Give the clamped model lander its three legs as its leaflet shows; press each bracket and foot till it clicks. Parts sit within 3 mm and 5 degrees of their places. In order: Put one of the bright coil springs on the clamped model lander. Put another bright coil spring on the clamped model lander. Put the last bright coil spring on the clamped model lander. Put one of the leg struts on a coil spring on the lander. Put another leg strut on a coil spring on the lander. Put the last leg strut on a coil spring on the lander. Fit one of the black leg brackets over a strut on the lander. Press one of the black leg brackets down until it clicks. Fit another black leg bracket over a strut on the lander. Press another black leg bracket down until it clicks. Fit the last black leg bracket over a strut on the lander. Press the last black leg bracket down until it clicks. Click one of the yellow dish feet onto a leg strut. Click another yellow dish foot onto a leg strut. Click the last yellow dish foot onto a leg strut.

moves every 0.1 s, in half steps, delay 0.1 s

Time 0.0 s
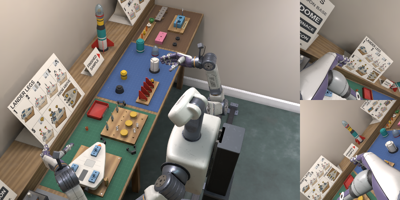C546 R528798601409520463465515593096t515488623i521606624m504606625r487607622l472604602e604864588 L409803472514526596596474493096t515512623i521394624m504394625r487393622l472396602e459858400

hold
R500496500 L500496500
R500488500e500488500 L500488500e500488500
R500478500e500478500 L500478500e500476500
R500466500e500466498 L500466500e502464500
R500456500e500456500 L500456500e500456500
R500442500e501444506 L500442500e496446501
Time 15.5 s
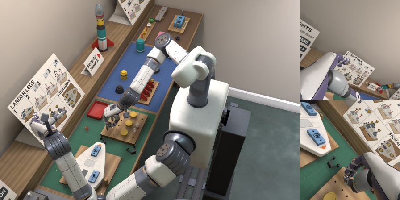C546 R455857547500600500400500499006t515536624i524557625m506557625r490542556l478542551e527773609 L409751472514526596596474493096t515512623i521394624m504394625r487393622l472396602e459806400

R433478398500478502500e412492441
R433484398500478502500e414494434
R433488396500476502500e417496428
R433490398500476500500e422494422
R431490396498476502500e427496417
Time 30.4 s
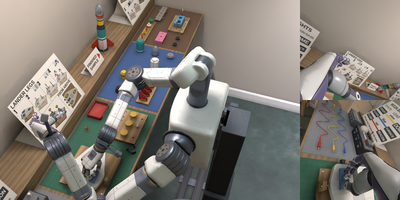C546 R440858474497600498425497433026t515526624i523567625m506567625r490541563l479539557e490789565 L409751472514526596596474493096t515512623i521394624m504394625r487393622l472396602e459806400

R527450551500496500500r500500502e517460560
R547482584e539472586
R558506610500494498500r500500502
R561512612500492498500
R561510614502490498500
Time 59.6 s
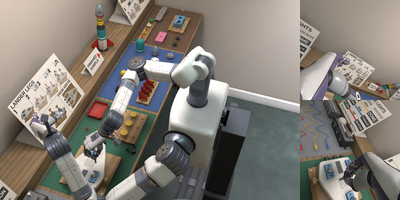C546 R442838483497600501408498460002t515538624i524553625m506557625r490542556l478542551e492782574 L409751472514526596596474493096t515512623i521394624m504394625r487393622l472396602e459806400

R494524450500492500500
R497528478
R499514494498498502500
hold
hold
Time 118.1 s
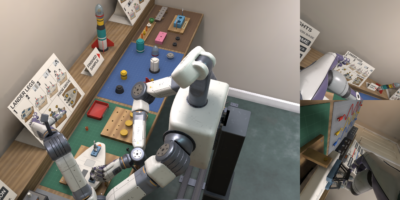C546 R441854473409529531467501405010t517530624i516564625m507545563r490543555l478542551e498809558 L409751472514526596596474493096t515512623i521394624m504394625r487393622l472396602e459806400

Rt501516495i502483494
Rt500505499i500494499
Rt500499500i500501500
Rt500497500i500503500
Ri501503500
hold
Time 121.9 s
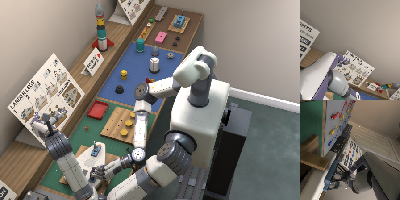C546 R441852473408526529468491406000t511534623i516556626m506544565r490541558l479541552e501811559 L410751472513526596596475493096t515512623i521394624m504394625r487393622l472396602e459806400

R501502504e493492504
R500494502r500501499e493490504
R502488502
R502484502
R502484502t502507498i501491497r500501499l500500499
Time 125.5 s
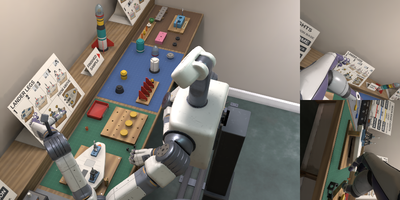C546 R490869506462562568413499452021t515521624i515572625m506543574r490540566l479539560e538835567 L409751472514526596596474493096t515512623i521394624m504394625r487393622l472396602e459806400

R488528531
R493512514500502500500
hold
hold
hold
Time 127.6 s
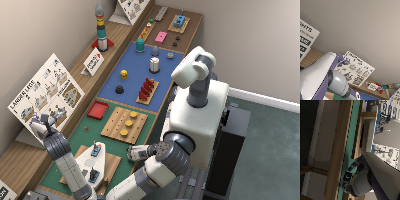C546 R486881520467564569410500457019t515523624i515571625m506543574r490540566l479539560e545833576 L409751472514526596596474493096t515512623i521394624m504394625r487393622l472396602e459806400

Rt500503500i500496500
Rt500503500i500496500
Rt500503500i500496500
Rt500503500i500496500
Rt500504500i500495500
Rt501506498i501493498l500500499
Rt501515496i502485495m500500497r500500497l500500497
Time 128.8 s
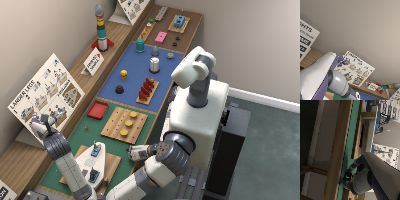C546 R486881520467564569410500457009t515530624i516563625m506543570r490540562l479540556e545833576 L409751472514526596596474493096t515512623i521394624m504394625r487393622l472396602e459806400

R500472502t503522493m500500497r500500497l500500498
R500470500e491492508
R500468500m500500497r500501497l500500498
R500474500
R500486500
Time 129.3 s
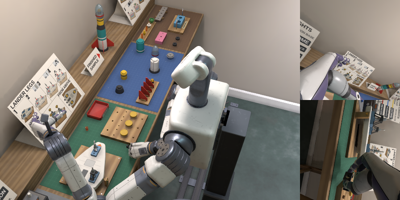C546 R486874520467565569410500457009t515529624i515563625m507543565r490540558l479540553e544831577 L409751472514526596596474493096t515512623i521394624m504394625r487393622l472396602e459806400

Rm500501498r499501499l500501499
hold
hold
R485472499489494494500m500501499r500502499l500501499
R473448498475486487500
R459436499463478481500
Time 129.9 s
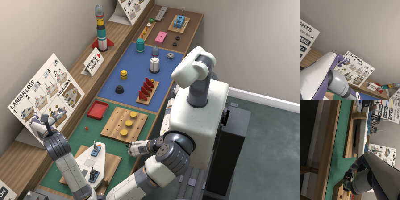C546 R484871520467568566411500455010t515529624i515563625m507545563r490542556l478542551e544831578 L409751472514526596596474493096t515512623i521394624m504394625r487393622l472396602e459806400

R459446500458474474500
R457452501457474472500e478430570
R459458500456472468500e475424567
R461462498458472468500e474424561
R461462500460472466500
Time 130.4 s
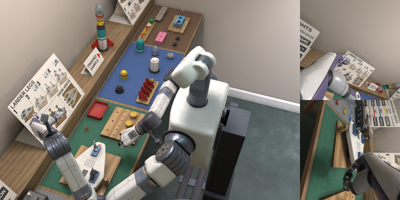C546 R475860518474591533422501437010t515529624i515563625m507545562r490543556l478542551e539817593 L409751472514526596596474493096t515512623i521394624m504394625r487393622l472396602e459806400

R461464500462474463500
R461466500461474461500
R461466500463474459500
R459466500465474458500
R457466499468474458500
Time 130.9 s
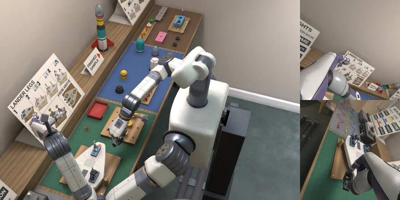C546 R468852517500600501438501421010t515529624i515563625m507545562r490543556l478542551e531800602 L409751472514526596596474493096t515512623i521394624m504394625r487393622l472396602e459806400

R454466497470474455500
R456466495472474455500
R456464493474474452500
R451460492475474452500
R445454489478474454500
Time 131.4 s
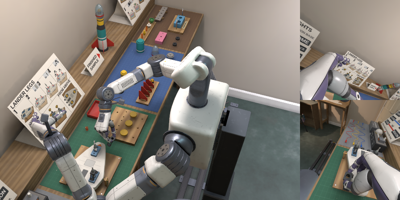C546 R459843515537591483457500410010t515529624i515563625m507545562r490543556l478542551e517796596 L409751472514526596596474493096t515512623i521394624m504394625r487393622l472396602e459806400

R432446486484480464500
R419444483491488477500
R415466483498494488500
R423500486499498496500
R451540492
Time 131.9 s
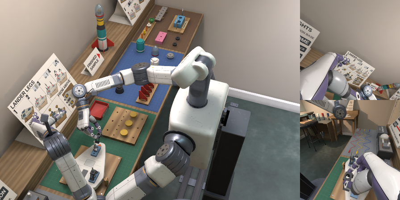C546 R442832512559578480468499405010t515529624i515563625m507545562r490543556l478542551e496791575 L409751472514526596596474493096t515512623i521394624m504394625r487393622l472396602e459806400

R477558497
R498548500
hold
R500504502
hold
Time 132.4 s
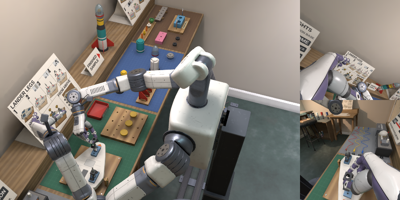C546 R438841511559578480468499405010t515529624i515563625m507545562r490543556l478542551e492793565 L409751472514526596596474493096t515512623i521394624m504394625r487393622l472396602e459806400

hold
hold
R500502500
R500504500
R500508500e497496497
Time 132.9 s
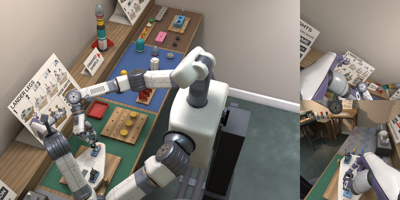C546 R438841511558579480468499405010t515529624i515563625m507545562r490543556l478542551e492793565 L409751472514526596596474493096t515512623i521394624m504394625r487393622l472396602e459806400

R500512500e497498497
R500518500e499502494
R500522500
R500526500
R500526500
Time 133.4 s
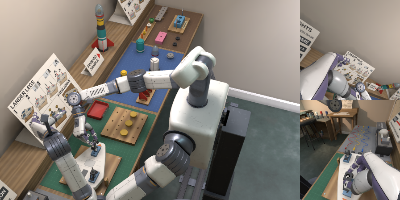C546 R438844511558579480468499405010t515529624i515563625m507545562r490543556l478542551e492793564 L409751472514526596596474493096t515512623i521394624m504394625r487393622l472396602e459806400

R500524500
R500522500
R500518500
R500514500
R500508500
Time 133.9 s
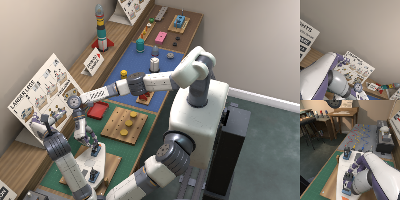C546 R438850511558579480468499405010t515529624i515563625m507545562r490543556l478542551e491795561 L409751472514526596596474493096t515512623i521394624m504394625r487393622l472396602e459806400

Rt502522492
hold
hold
R500502500
R500504502
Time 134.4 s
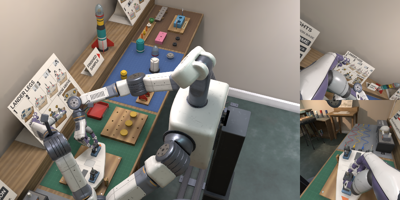C546 R438851511558579480468499405010t515530624i515563625m507545562r490543556l478542551e491796561 L409751472514526596596474493096t515512623i521394624m504394625r487393622l472396602e459806400

R500506500
R500506500
R500506500
R500506500
R500506500
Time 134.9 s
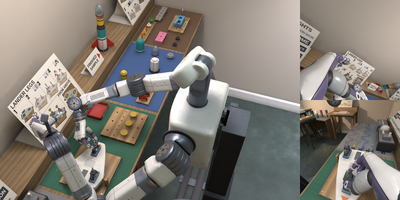C546 R438852511558579480468499405010t515530624i515563625m507545562r490543556l478542551e491796560 L409751472514526596596474493096t515512623i521394624m504394625r487393622l472396602e459806400

R500506500
hold
R500502500
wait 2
Rt501511497i502489497
Rt499500500i500499500
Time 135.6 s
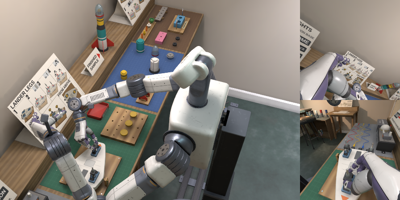C546 R438853511558579480468499405010t515530624i515563625m507545562r490543556l478542551e491797559 L409751472514526596596474493096t515512623i521394624m504394625r487393622l472396602e459806400

Rt500498500i500502500
Rt500497500i500504500
hold
hold
R500494502495500503500t500499500m500499504r500499504l501498502
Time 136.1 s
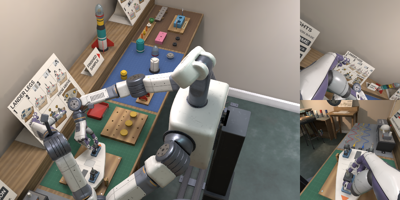C546 R438853511558579480468499405015t515526624i515568625m507545562r490543556l478542551e491797559 L409751472514526596596474493096t515512623i521394624m504394625r487393622l472396602e459806400

R498484502485500505500m500498507l500499503
R499480504483500506500m500498508r500498507l501498505
Ri500501500m500500506r500500504l500499503
Rm500500505r500501503
Rm500500502r500500502l500500502
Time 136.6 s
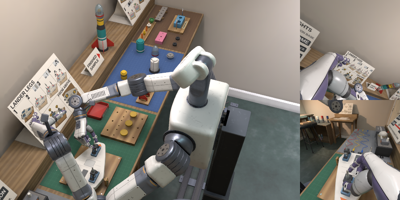C546 R437850511556578473468491406015t515525624i515569625m507543571r490541562l478540556e492797562 L409751472514526596596474493096t515512623i521394624m504394625r487393622l472396602e459806400

Rm500500502
Rt500504500i500495500m499501502r500498503l501499504
hold
Ri500495500
Rt500503500i500495500
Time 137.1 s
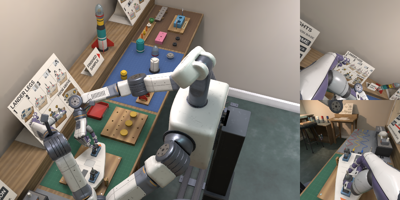C546 R437850511556578473468491406012t515528624i515566625m506544574r490540566l479539559e492797561 L409751472514526596596474493096t515512623i521394624m504394625r487393622l472396602e459806400

Rt500503500i500495500
Rt500503500i500495500
Rt500503500i500495500
Rt500503500i501495500
Rt500504500i501494500
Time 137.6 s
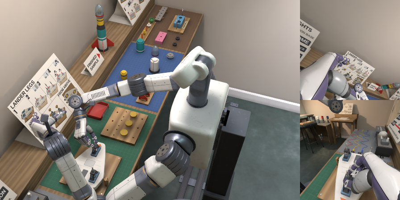C546 R437850511556578473468491406004t515532624i516559626m506544575r490540566l479539560e492797561 L409751472514526596596474493096t515512623i521394624m504394625r487393622l472396602e459806400

Rt500504500i500499499
R500500500t500501500i500497499
Rt500505498i501493497m500500499r500500499l500500499
Rt500509497i502488496m501500497r500500497l500500497
Rt500511496i502487495l501500497
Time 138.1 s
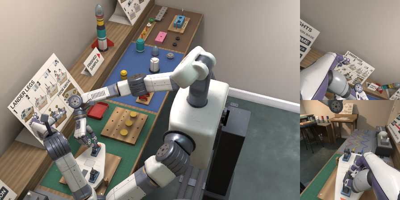C546 R437850511556578473468491406002t515533624i516557626m506544574r490540566l479539559e492797561 L409751472514526596596474493096t515512623i521394624m504394625r487393622l472396602e459806400

Rt501509497i502490497m500500497r500500497
R502508500t500506498i501494498m500500497r500500497l501501497
R502514500t500504499i501495499m500500497
R504522499m500500497r500500497
R508530498t500505499i501493498m500500497r500501498l500501498
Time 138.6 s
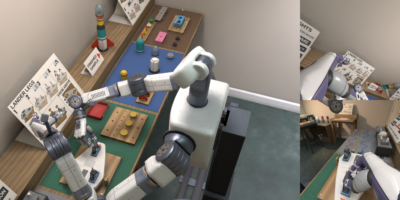C546 R437851511556578473468490406001t516534624i517556626m506544569r490540561l479540555e492798561 L409751472514526596596474493096t515512623i521394624m504394625r487393622l472396602e459806400

R510538498t499507498m500500497
R510544498t499508498i501491497m500500497r500501498l500501498
R512548498t499509498i501490497m500500497
R512550498t499510497i501489496r499501498l500501498
Rt499511497m500501498
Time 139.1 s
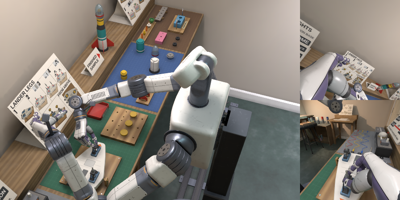C546 R437851511555579472468489406001t517533624i517555626m506544565r490541558l479541552e492798560 L410751472514526596596474493096t515512623i521394624m504394625r487393622l472396602e459806400

Ri501489496r500501498
R510536500l500500499
R507520503
R505508503
R503496503e506496519
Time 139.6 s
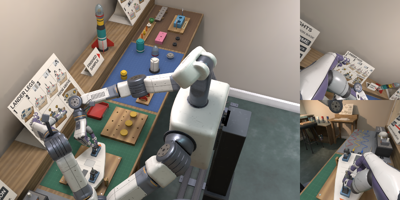C546 R437851511556578473468490406002t517533624i517555625m506545563r490542556l478541551e492798560 L410751472514526596596474493096t515512623i521394624m504394625r487393622l472396602e459806400

R502490502r499501500
R502486502
R500488502i501488495
Rt502510497i502487495
hold
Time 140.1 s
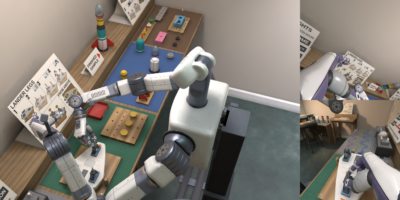C546 R437850511556578474468491406001t514534624i516556626m506545563r490543556l478541551e493797563 L409751472514526596596474493096t515512623i521394624m504394625r487393622l472396602e459806400

hold
Rt502507498i501490496
Rt500502500i499499500
Rt499496501i499505501
Rt499494501i499507501
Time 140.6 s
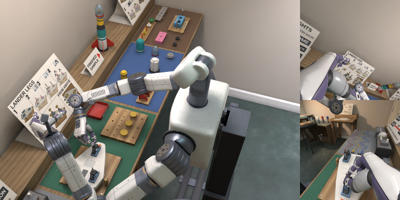C546 R437849511556578473468491406000t516536623i516554625m506545563r490543556l478541551e492797563 L409751472514526596596474493096t515512623i521394624m504394625r487393622l472396602e459806400

Rt499492500i499508500
Rt500483500i499519500m500498503r500499502l500500503
Rt500479500i499524500m500499504r500498506l500499503
Rt500484500m500499507r500499504l501498506
Ri500509500m500500506l500499503
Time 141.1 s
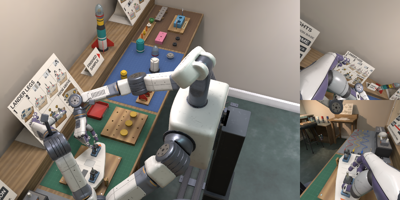C546 R437849511556578473468491406029t515516624i515577626m506544566r490541560l478541553e492797563 L409751472514526596596474493096t515512623i521394624m504394625r487393622l472396602e459806400

Rm500500506r500500502
Rm500500504l500500502
Rr500500502
R498494500r500500502
R489470504500502502500r500500502l501500502
R482442512501502506500r500500502
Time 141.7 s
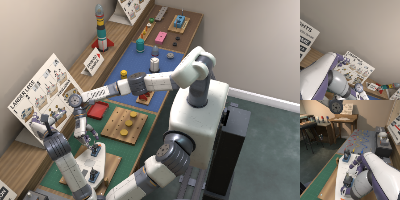C546 R437849511556578473468491406036t515511624i515582626m506544574r490541563l478540558e492797563 L409751472514526596596474493096t515512623i521394624m504394625r487393622l472396602e459806400

R499440525505504513500
R529456533508504519500r500499501l500499501
R553472540511508522500e570496618
R569480545513510530500r500499501
R580488550516510536500
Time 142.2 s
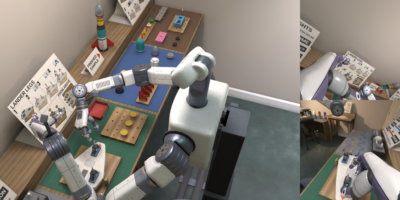C546 R440838517546585476466492406036t515512624i515582626m506544574r490540566l478539560e499794578 L409751472514526596596474493096t515512623i521394624m504394625r487393622l472396602e459806400

R588494551519512541500
R590496550523512542500
R591502552526514546500
R590508550526514546500
R588524547526514546500
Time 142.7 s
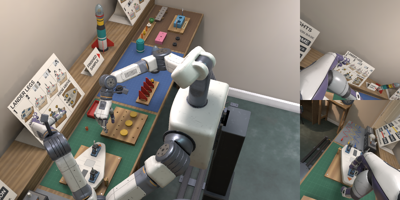C546 R458837530513599489458496409036t515512624i515582626m506544574r490540566l478539560e526790604 L409751472514526596596474493096t515512623i521394624m504394625r487393622l472396602e459806400

R585538543526512544500
R575560537527512541500
R562578532527512541500
R542590526526512537500
R521592522524510534500
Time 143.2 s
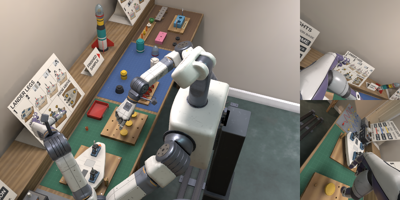C546 R475848541478597511449498414036t515511624i515582626m506544574r490540566l478539560e554789614 L409751472514526596596474493096t515512623i521394624m504394625r487393622l472396602e459806400

R498586521518506525500
R484576520511504514500
R481552516506502507500
hold
R497506503
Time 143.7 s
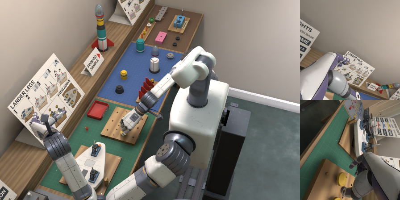C546 R476866546463589524445500417036t515511624i515582626m506544574r490540566l478539560e562798610 L409751472514526596596474493096t515512623i521394624m504394625r487393622l472396602e459806400

hold
hold
R495512503
R491522504502500500500
R489530506
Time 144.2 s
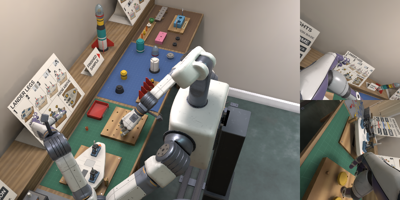C546 R475867547462589525445500417036t515511624i515582626m506544574r490540566l478539560e562799610 L409751472514526596596474493096t515512623i521394624m504394625r487393622l472396602e459806400

R489526506
R490522508
R493518506
R495510503
R498504500
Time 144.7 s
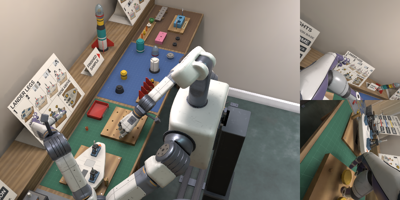C546 R472873548462589526445500417036t515511624i515582626m506544574r490540566l478539560e560801608 L409751472514526596596474493096t515512623i521394624m504394625r487393622l472396602e459806400

hold
hold
Rt500505501i500496500
hold
Ri500495500
Rt500504500i500495500
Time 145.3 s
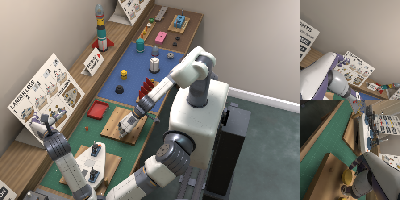C546 R472874548462589525445500417031t515515625i515579626m506544574r490540566l478539560e560802608 L409751472514526596596474493096t515512623i521394624m504394625r487393622l472396602e459806400

Rt500504500i500494500
Rt500504500i500494500
Rt500505500i500494500
Rt500501499i500498499
Rt501507498i501493498m500500499r500500499l501501499
Rt501512497i501488497m500500497r500500497l501500497
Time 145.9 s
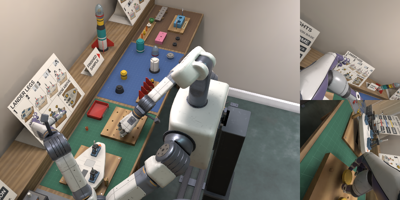C546 R472874548462589526445500417024t515519625i515573626m506544574r490540566l478539560e560802608 L409751472514526596596474493096t515512623i521394624m504394625r487393622l472396602e459806400

Rt501515497i502486497
Rm500500497r500500497l501500497
R500496500i502486497m500500497r500500497l501501497
R500488500m500500497
R500480500m500500497r500500497l500500498
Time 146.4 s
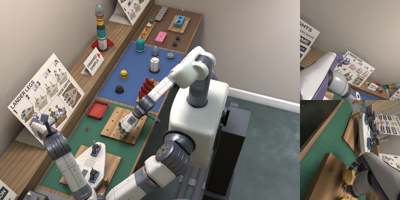C546 R472873548462589526445500417022t515520624i516571625m507544569r490540562l479539555e560802608 L409751472514526596596474493096t515512623i521394624m504394625r487393622l472396602e459806400

R500472500m500500497r500501497l500500498
R500470498e494478511
R500468500m500500497r500501497l500501498e494478511
R500476500e497484507
R500486500
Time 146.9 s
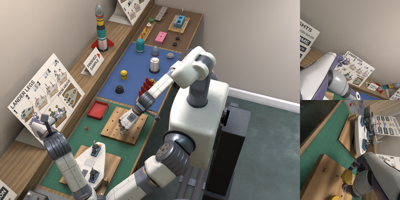C546 R472867548462589526445500417022t515520624i516571625m507544565r490541558l479540553e559798610 L409751472514526596596474493096t515512623i521394624m504394625r487393622l472396602e459806400

Rm500501498r500501499l500501499
hold
hold
R492466491500498500500r499501499
R481432479500496500500
R468402466500494500500
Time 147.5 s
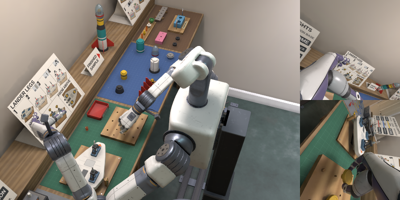C546 R472865548462589525445500416023t515520624i516571625m507545563r490542556l478541551e559797611 L409751472514526596596474493096t515512623i521394624m504394625r487393622l472396602e459806400

R460400455500494498500
R450402445500492500500
R444410436500492500500
R436424428500490500500
R430436421500490500500
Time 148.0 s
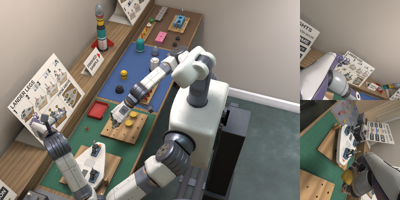C546 R462842537460589523450500413023t515520624i516571625m507545563r489542556l478541551e544793610 L409751472514526596596474493096t515512623i521394624m504394625r487393622l472396602e459806400

R424450414500490500500
R422460412500490500500e388496442
R420470411500488500500
R420474411500488500500
R419480409498490500500
